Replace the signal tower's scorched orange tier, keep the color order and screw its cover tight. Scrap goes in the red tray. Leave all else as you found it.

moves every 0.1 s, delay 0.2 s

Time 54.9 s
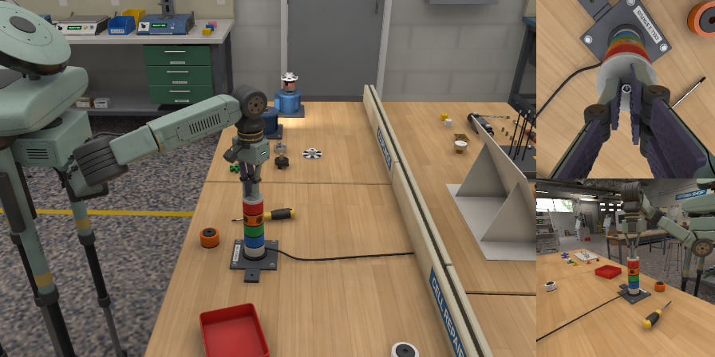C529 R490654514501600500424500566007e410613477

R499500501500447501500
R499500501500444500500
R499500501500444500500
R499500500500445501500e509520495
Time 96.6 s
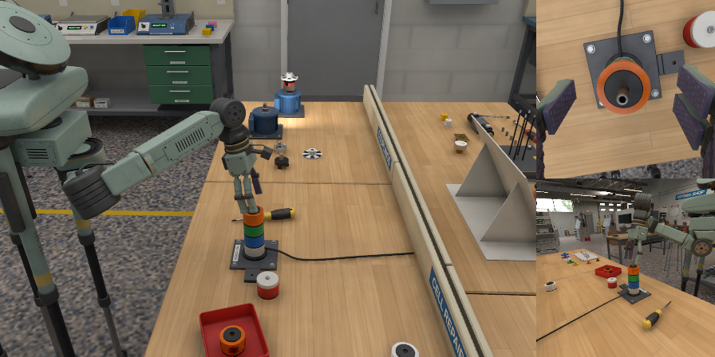C529 R494658512523597494476500403086e407625468

R548509475499506497500
R534518469498507496500
R512528465498507496500
R492535464498506496500
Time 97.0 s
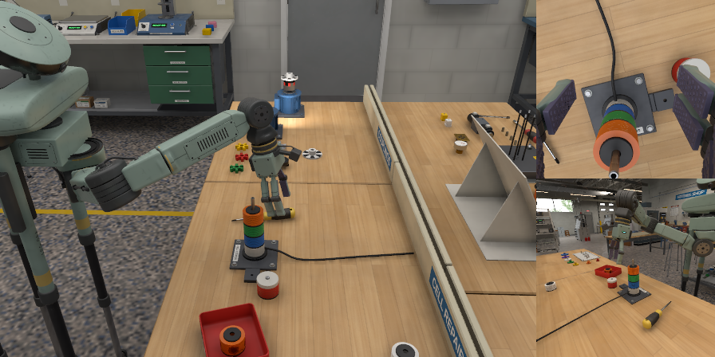C529 R512661502525596491468499405086e417627473

R479537466499506496500
R472537470499505497500
R471534473499504497500
R474529477499504498500e468519482
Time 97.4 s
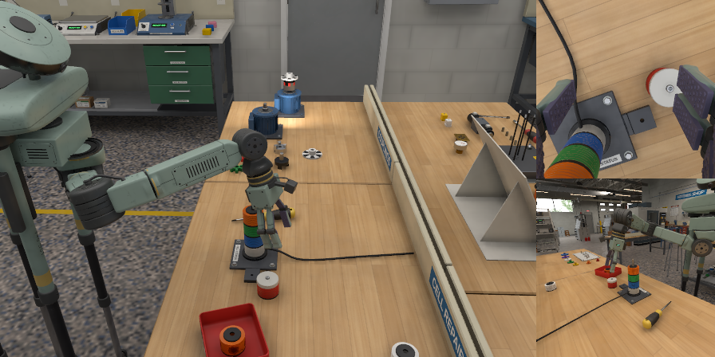C529 R504676487529595486460499409086e404634462

R479525481500503499500e475517487
R487516488500502499500
hold
hold
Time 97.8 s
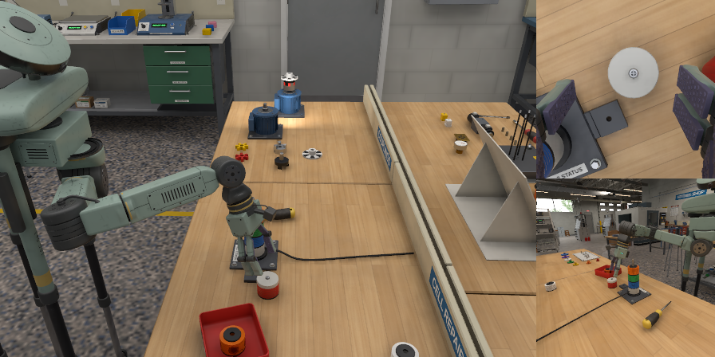C529 R495687479532594484455500410086e392641457

hold
R500500500
R502507499
R506519497
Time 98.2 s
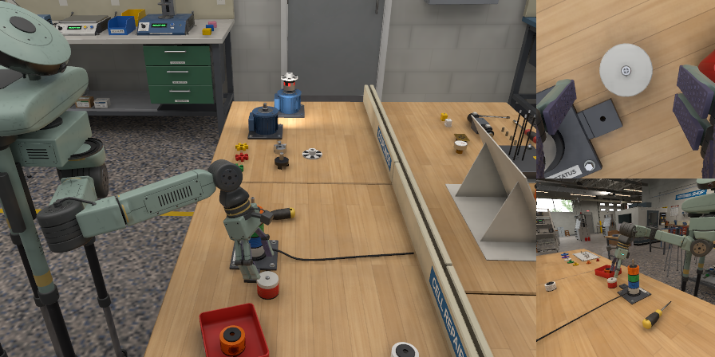C529 R495687479531594484455500411086e392641457

R510528495500500500490
R510530495
R508525496
R506518497500500500500
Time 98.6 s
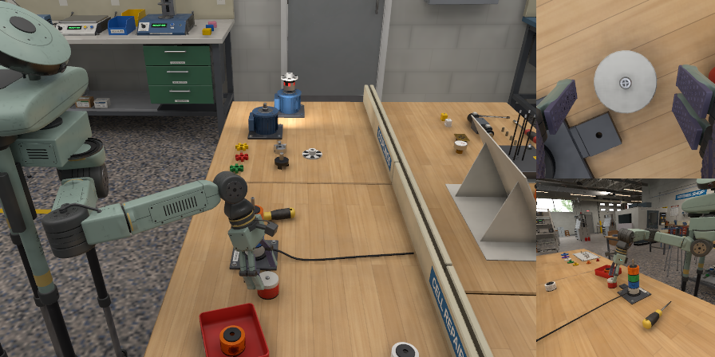C529 R498697477531594484455500411079e394646456

R504511498
R501505499
hold
hold
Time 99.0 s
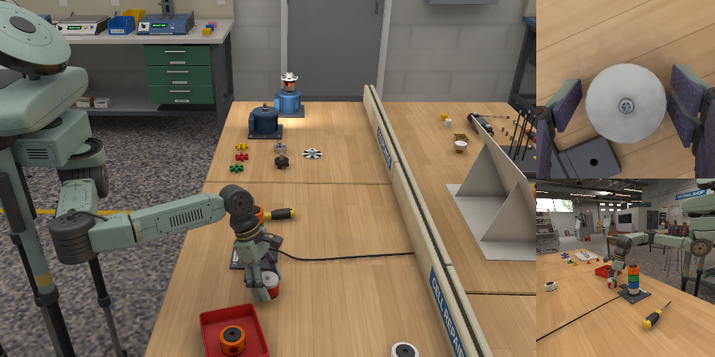C529 R500703476531594484455500411076e396649456

hold
R500500500500500500474
hold
hold
hold
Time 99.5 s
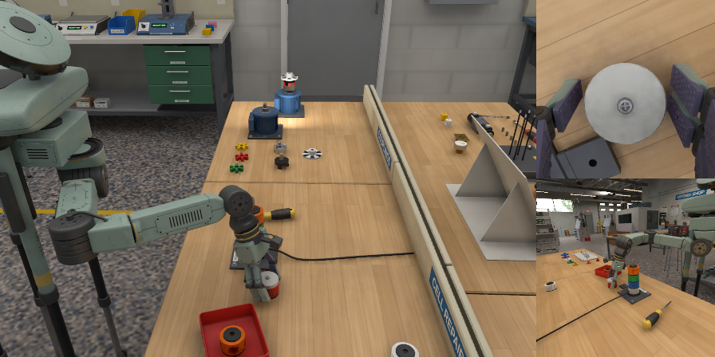C529 R500703476531594484455500411072e396649456

hold
hold
hold
R500500500500500500494
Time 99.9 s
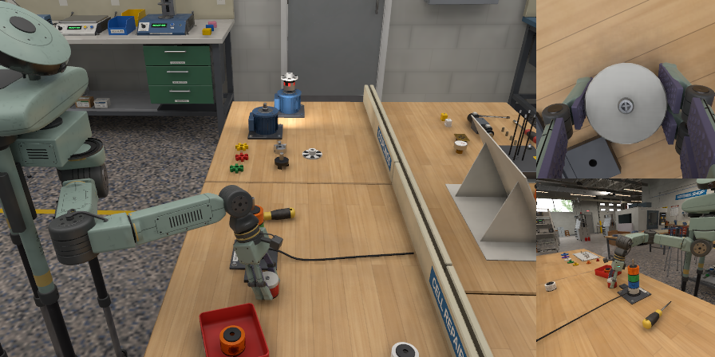C529 R500703476531594484455500411055e396649456

R500493500
R500481500
R499470503500499500500
R498464507500498500500
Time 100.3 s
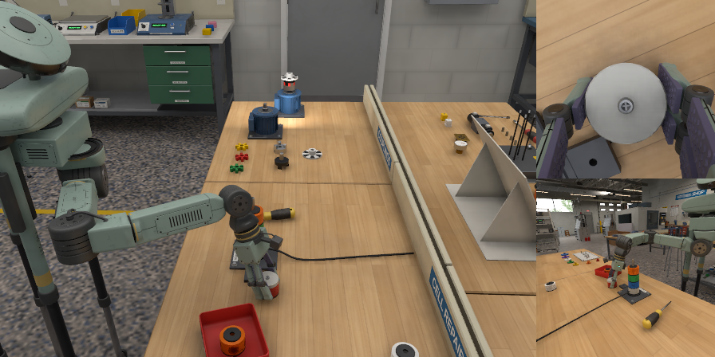C529 R500701476531594484455500411054e396647456

R497461512500497500500
R497460516500496501500
R496458518500496501500
R495456520500495500500
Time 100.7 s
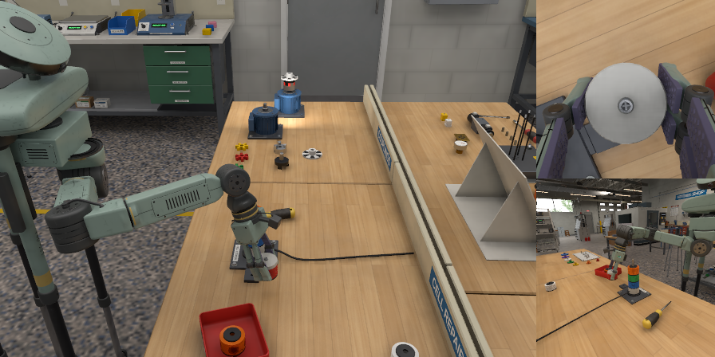C529 R499685480532594485458500409054e396639458

R495457521500495500500
R495458522500495500500
R494460525501494500500
R493464529501494500500
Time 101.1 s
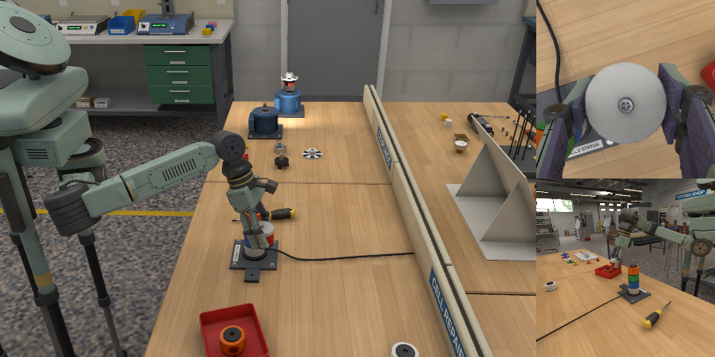C529 R497666489532594487465500406054e397629462

R492473534500495500500
R490486538500495500500
R491495537500495500500e508496505
R493500530500496500500
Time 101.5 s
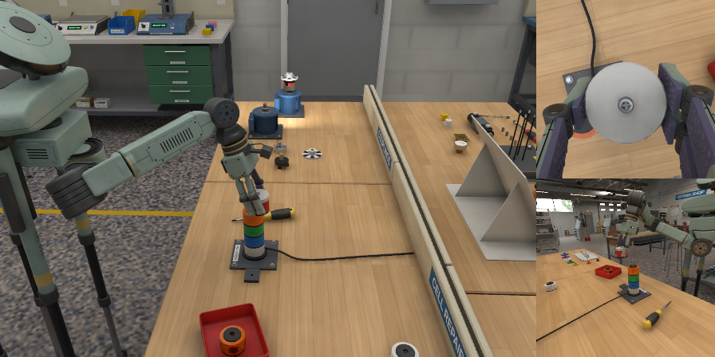C529 R494652503534594490473500404054e399623466

R495502520
hold
hold
hold
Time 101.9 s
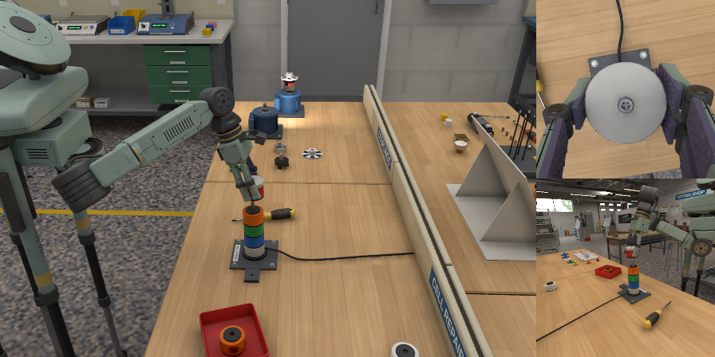C529 R491652514534594492477500403054e401622467

R500500500
R500502500
R500506500
R500508500
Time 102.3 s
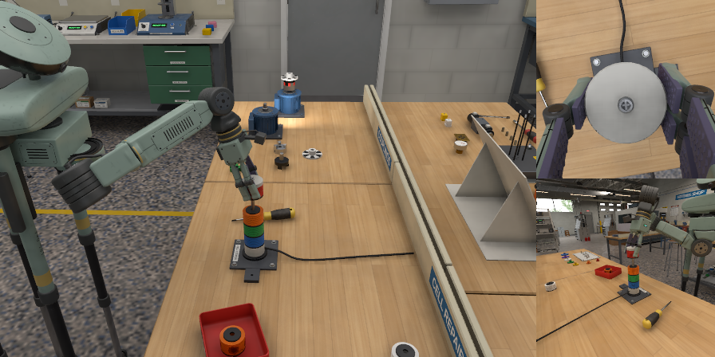C529 R491652514534594492477500403054e401622467

R499507500
R499506500
R500506500
R500504500
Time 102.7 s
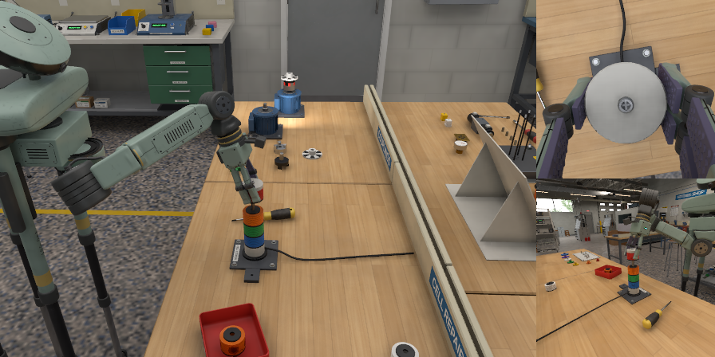C529 R491655514534594492477500403054e401624466

R500502500
hold
hold
hold
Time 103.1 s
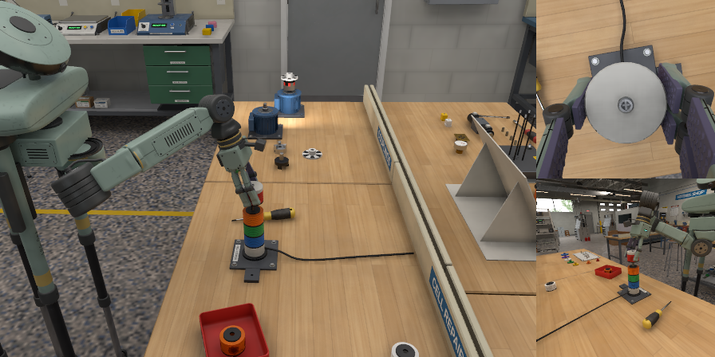C529 R491657514534594492477500403054e401624466

R500505500500500500508
R500510500
R500510500
R500507500
R500504500
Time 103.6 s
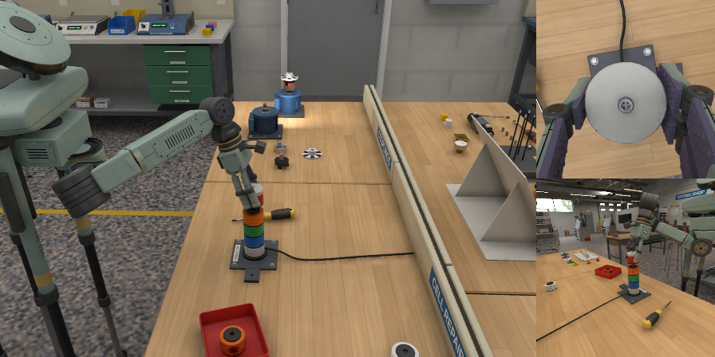C529 R491660514534594492477500403055e401626465

hold
hold
hold
R499500500
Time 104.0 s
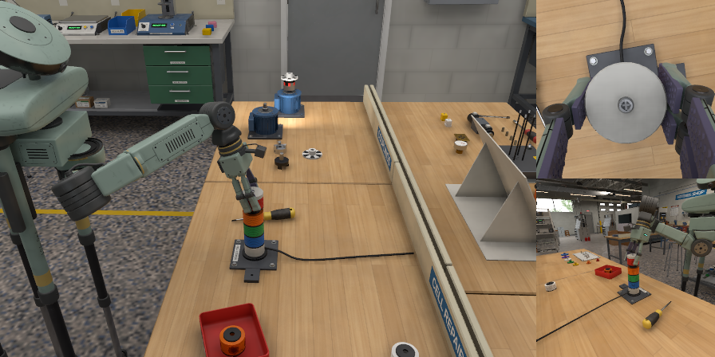C529 R491661514534594492477500403055e401626465

R499501500
R500502500
R500502500
R500502500
R500502500
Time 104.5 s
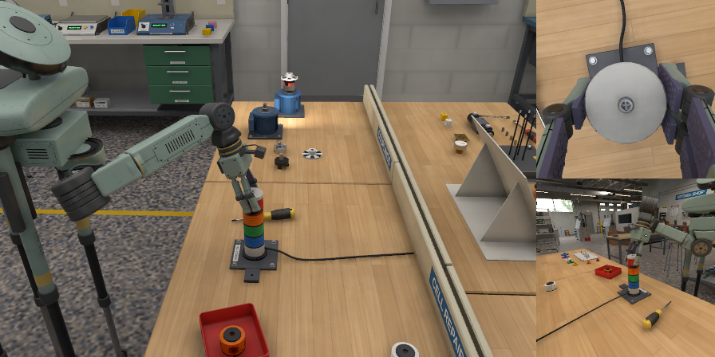C529 R491662514534594492477500403055e401626464

hold
hold
hold
R500502500
R500504500
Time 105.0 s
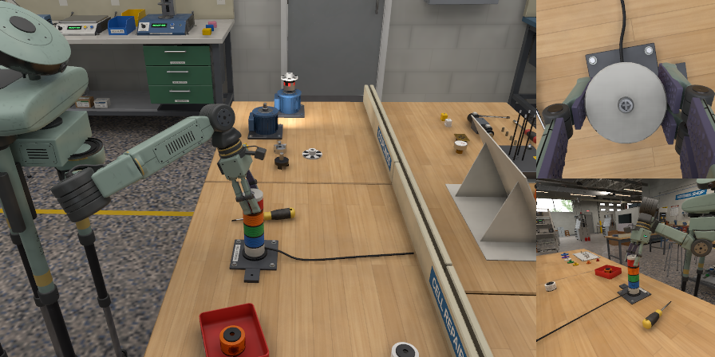C529 R491663514534594492477500403055e401627464

R500504500
R500503500
hold
hold
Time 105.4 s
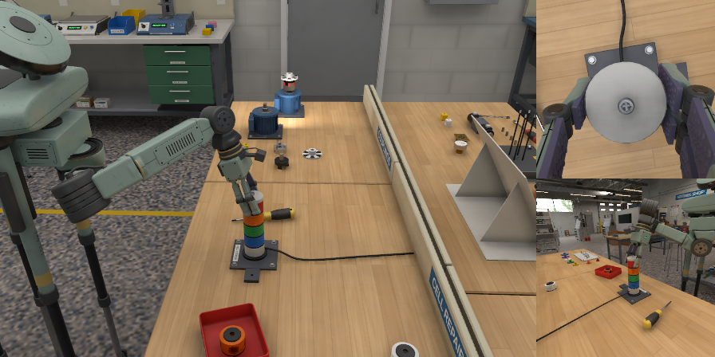C529 R491664514534594492477500403055e401627464

R500501500500500500513
hold
hold
hold
hold
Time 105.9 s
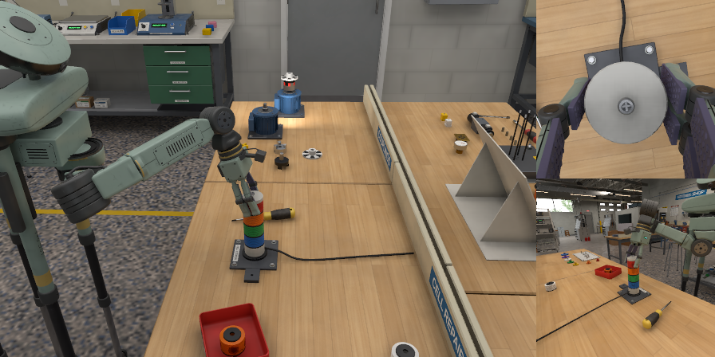C529 R491665514534594492477500403067e401627464

hold
R500496500500497504500
R500490500500493510500
R499485501501491515500
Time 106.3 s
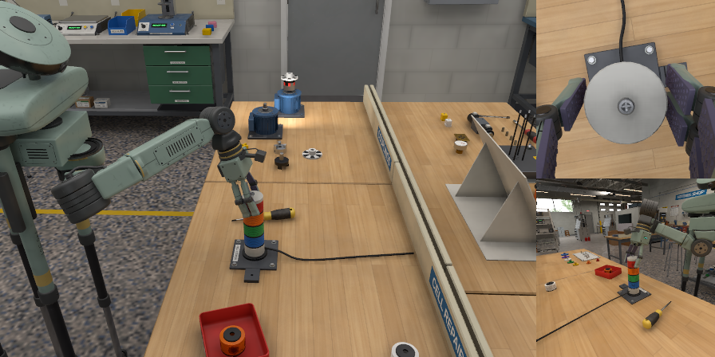C529 R491664514532594493479499402068e401627464

R499484501501490516500
R499483501502489516500
R499484501502489515500
R499488500501480512460
